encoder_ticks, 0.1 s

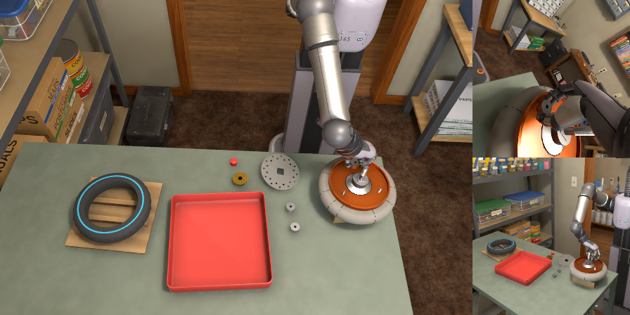R joints 124 2 14 75 28 -60 -116, 514 -11 119, 0 0 -100, -30 95 0, 25, tips 14 21 104, 20 59 105, 5 59 105, -9 36 47. Torso joints 830. Base. Camera 1129 -301 984, -58 -3 -81, -5 100 0
3461,2072,2208,2903,2361,1364,724,25,14,21,104,20,59,105,5,59,105,-9,36,47,830,0,0,2048

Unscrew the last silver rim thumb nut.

3577,2103,2203,3143,2545,1706,886,27,13,19,104,20,59,105,5,58,105,-9,35,51,830,0,0,2048
